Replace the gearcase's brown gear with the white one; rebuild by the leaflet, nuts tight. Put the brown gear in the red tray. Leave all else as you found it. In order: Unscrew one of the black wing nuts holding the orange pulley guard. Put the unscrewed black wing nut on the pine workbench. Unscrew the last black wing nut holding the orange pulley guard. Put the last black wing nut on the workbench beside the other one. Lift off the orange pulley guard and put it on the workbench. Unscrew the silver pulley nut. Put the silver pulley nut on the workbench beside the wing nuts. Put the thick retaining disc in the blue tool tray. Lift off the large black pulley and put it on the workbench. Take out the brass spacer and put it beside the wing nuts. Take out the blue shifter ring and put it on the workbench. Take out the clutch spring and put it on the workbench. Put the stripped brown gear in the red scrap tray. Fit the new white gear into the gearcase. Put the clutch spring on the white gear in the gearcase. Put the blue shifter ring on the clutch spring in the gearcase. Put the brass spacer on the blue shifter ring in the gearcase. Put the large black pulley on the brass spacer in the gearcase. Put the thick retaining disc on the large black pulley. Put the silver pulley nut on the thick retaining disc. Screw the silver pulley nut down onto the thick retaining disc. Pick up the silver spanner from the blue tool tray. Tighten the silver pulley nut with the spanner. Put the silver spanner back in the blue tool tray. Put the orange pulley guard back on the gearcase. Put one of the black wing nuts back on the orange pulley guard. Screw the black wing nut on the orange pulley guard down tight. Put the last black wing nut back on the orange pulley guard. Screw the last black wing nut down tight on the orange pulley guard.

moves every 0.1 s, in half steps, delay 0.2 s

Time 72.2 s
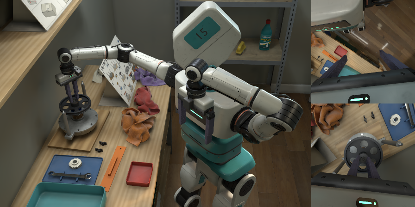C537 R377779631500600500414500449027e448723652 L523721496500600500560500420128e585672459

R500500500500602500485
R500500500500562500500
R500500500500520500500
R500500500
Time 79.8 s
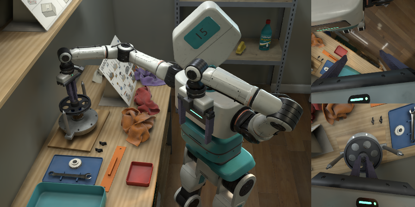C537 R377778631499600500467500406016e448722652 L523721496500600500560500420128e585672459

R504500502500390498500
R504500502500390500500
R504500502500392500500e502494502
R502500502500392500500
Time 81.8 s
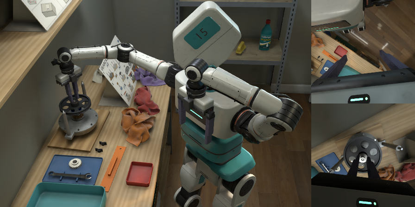C537 R377778631500600500574500567027e448723652 L523721497500600500560500420128e585672459

R500500500500608500500e502496502
R500500500502610500500
R500500500500610500500
R500500500500610500500
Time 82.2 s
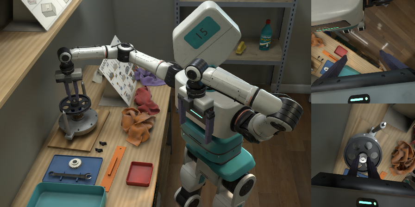C537 R377778631500600500600500491027e448722652 L523721497500600500560500420128e585672459

R500500500500610500500
R500500500500610500500e498494498
R500500500500610500500
R500498500500610500500
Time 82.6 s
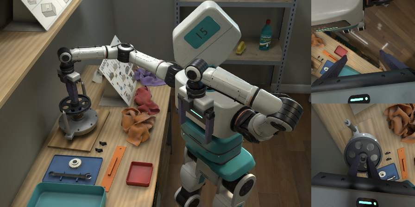C537 R377778631500600500560500420027e448722652 L523722496500600500560500420128e585672459

R502500500498608498500
R500502500498608500500
R500500500500610500500
R500500500500610500500e500494500
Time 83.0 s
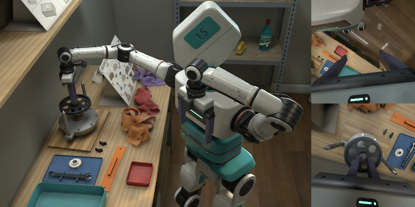C537 R377778631500600500481500402027e448723652 L523721497500600500560500420128e585672459

R500500500500610500500
R500500500500610500500
R500500500500610500500
R500500500500610500500
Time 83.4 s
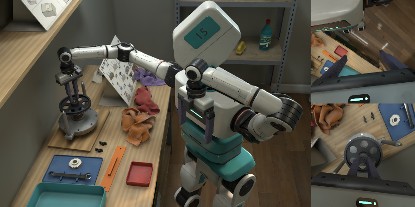C537 R377778631500600500414500449027e448722652 L523721497500600500560500420128e585672459

R500500500500602500485
R500500500500562500500
R500500500500522500500
hold
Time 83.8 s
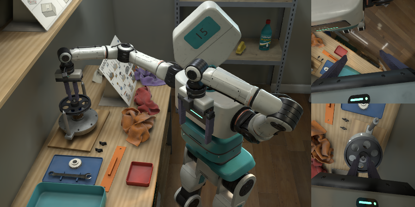C537 R377778631500600500401500515027e448723652 L523722497500600500560500420128e585672459

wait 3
R500500500500500500495
hold
hold
R500500500500450500500e504494502
R500500500500400500500
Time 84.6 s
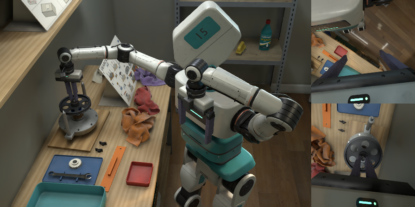C537 R377778631500600500401500517016e448723652 L523722496500600500560500420128e585672459

R502500500500384500500
R502500500500384500500
R502500500500384498500
R502500500500384498500e500498498
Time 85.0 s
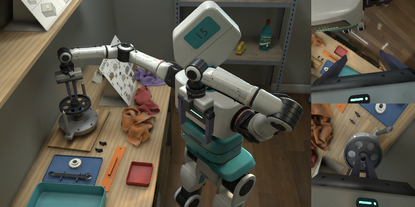C537 R377778631499600500414499449016e448723652 L523722497500600500560500420128e585672459

R502500500500382500500
R502500500500382500500
R502500502500384500500
R502500502500384500500e498492498
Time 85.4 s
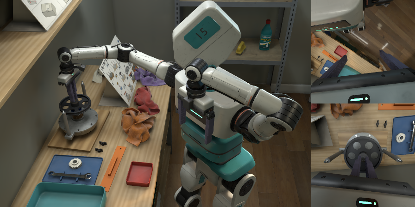C537 R377778631499600500486499401016e448723652 L523721497500600500560500420128e585672459

R502500502502384500500
R502500502502384500500
R502500502502384500500
R502500502502384500500
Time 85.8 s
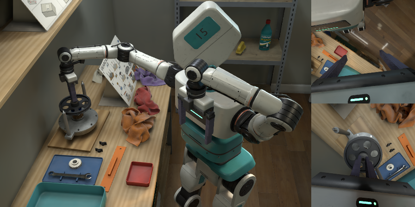C537 R377778630500600499568500427016e448722652 L523722496500600500560500420128e585672459

R502500502500382500500
R502500504500382500500
R502500504502384500500e500494500
R502500504502392500500
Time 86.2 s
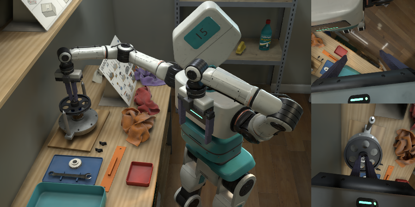C537 R377778630500600499600500507016e448723652 L523722496500600500560500420128e585672459

R500496502500434500500
R500494502500478500500
R500494502
hold
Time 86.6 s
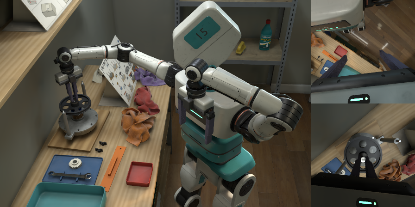C537 R377778630500600500576500564016e448722652 L523722496500600500560500420128e585672459

R500500502500500500500
R500500500
R500498500
R500488500
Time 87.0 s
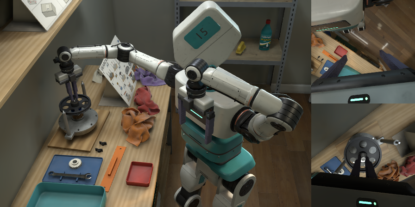C537 R377777631500600500576500565016e448722652 L523722497500600500560500420128e585672459

R502474498500504500500
R512460494500522500500
R522454488500544500500
R534466483500570500500
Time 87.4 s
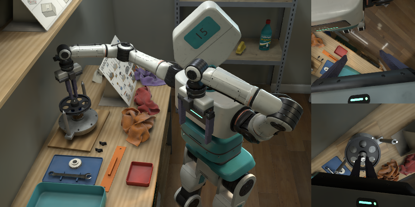C537 R378772630500600500581500559016e448721652 L523722496500600500560500420128e585672459

R544484479500588498500
R548506477500594498500
R548522477500596498500
R550532477498598498500
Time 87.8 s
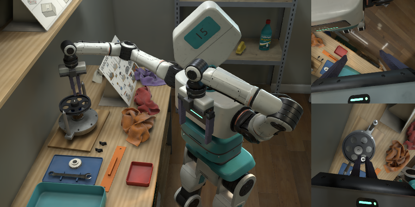C537 R387768626499600500600501502016e452723657 L523721497500600500560500420128e585672459

R550534475498598498500
R548534475498598498500
R548534475498598498500
R548534477498598498500
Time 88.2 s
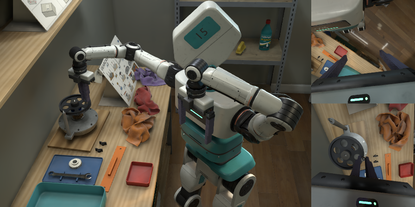C537 R397775621499600500575501434016e457728662 L523721497500600500560500420128e585672459

R548536477498596498500
R544542479500588498500
R538550481500576498500
R526572487498552500500e514516512
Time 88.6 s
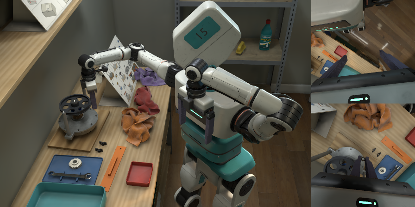C537 R407783616500600500513500401016e461731666 L523721497500600500560500420128e585672459

R514592494498530500500e514514508
R508602496498518500500e508508504
R506604496500516500500e502502500
R504606498500512502500
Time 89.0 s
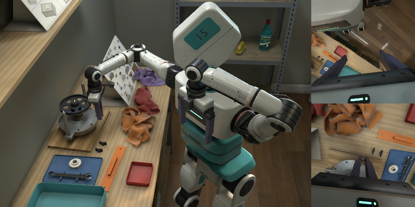C537 R411802614500600500484500401016e463733668 L523721497500600500560500420128e585672459

R502600498
R502580500
R500560502
R500540500
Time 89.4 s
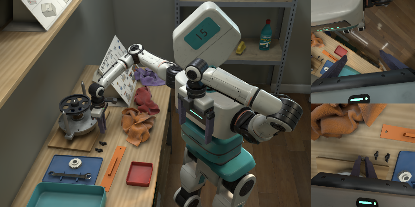C537 R412824613500600500479500402016e461733666 L523721497500600500560500420128e585672459

R500526500
R500514500
R500504500
hold
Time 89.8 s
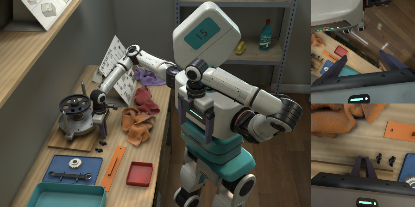C537 R412830613499600500479500402016e459733665 L523721496500600500560500420128e585672459

hold
R500500500
hold
hold
hold
R500500500500500500512
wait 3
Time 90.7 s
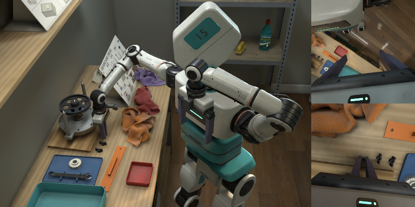C537 R412830613500600500479500402016e459733665 L523721496500600500560500420128e585672459

hold
hold
R500494500
R500474500
R500450500
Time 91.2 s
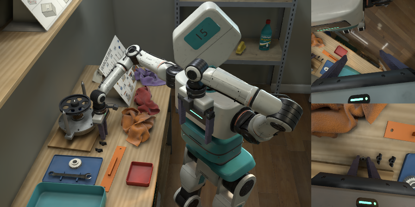C537 R412829613500600500479500402028e459733665 L523721496500600500560500420128e585672459

R500426500
R498408500500500498526
R494402502
R490402504
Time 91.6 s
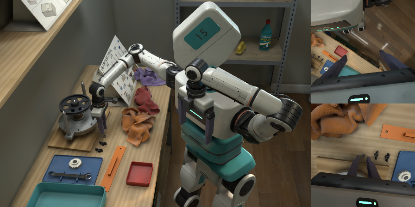C537 R412814613499600500479499402028e463733668 L523721497500600500560500420128e585672459

R486402508
R484404508
R480414508
R470428513
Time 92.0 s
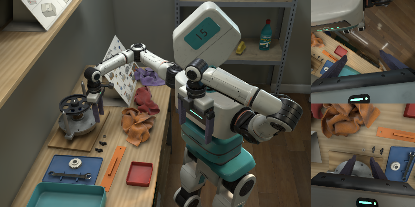C537 R409792615500600499479499402054e463732668 L523722497500600500560500420128e585672459

R452450521
R437466531
R423474540
R415478542
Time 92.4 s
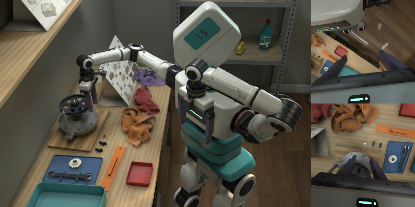C537 R400780620501600499479500402054e458730663 L523722496500600500560500420128e585672459

R415482542e463478457
R423484538e467476459
R441486529
R464494519
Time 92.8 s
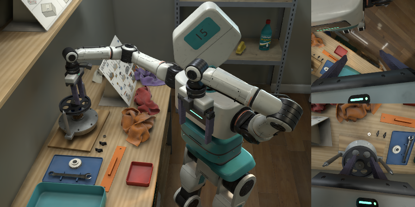C537 R382775628501600499479499402054e450725654 L523721496500600500560500420128e585672459

R482498508
hold
hold
hold
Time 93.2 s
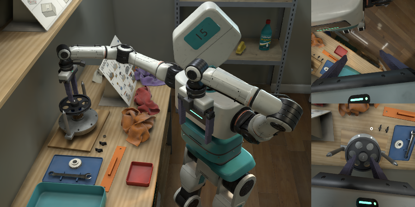C537 R377774631501600499479500402054e447724651 L523721497500600500560500420128e585672459

hold
R500516500
R500530500
R498532500500500502500
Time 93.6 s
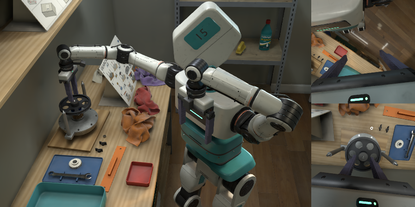C537 R377776631500600500479500402054e447725651 L523721496500600500560500420128e585672459

R500526500
hold
R500504500
hold
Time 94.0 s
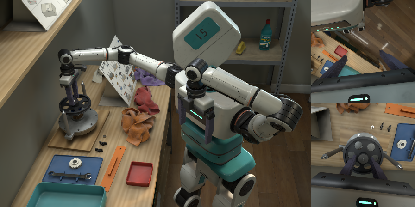C537 R377781631500600500479500402054e448726653 L523721497500600500560500420128e585672459

R500500500500500500475
hold
hold
hold
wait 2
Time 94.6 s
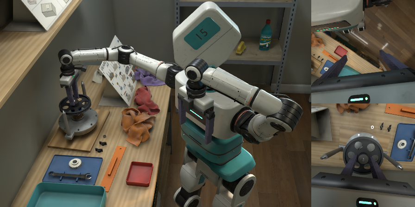C537 R377781631499600500479500402039e448726653 L523722496500600500560500420128e585672459

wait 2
R500486500
R500472500
R500466500
R500468496
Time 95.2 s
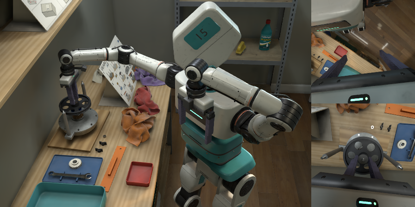C537 R377779631499600500479500402039e448726652 L523722497500600500560500420128e585672459

R506464484
R511462468
R519478450
R525500434
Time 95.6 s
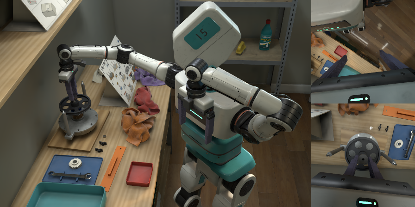C537 R378771628499600500479500402039e447724651 L523721497500600500560500420128e585672459

R526526421
R530544413e496502494
R532550411
R532548413
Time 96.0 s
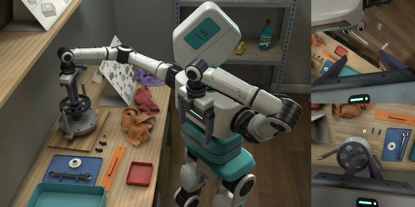C537 R383773613499600501479500402039e446724650 L523722497500600500560500420128e585673459

R528556419
R527562425
R525568430
R525572430
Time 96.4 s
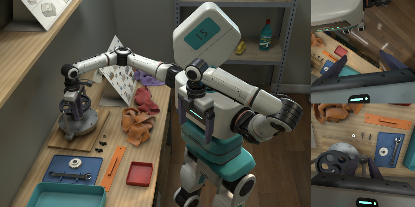C537 R390785595499600501479500402039e443726646 L523721496500600500560500420128e585673459

R525574430
R525574430
R527574429e481510456
R527574429
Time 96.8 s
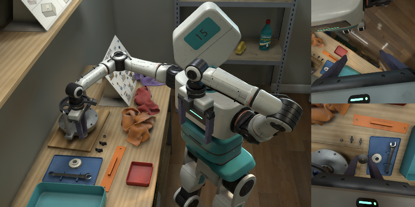C537 R395802579500600501479500402039e439730638 L523721497500600500560500420128e585673459

R523572430498502500500
R521570438
R515560458
R508550480
